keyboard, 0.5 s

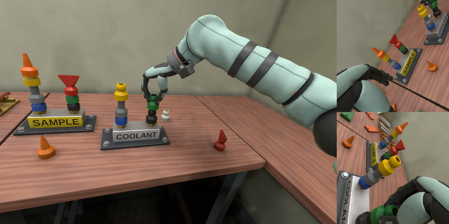R -21 171 405, -2 99 11, -91 -7 41, 14, tips 14 24 104, 18 49 105, 3 52 105. L -380 102 179, 0 100 0, -14 0 -99, 81, tips 13 10 103, 18 -89 104, 3 -90 105. Base. Camera 306, 6 45 89, 99 -13 0

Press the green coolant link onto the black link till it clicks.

R> a1 f10 x14 thumb -1 -3 1 index 0 2 1 middle 0 1 1
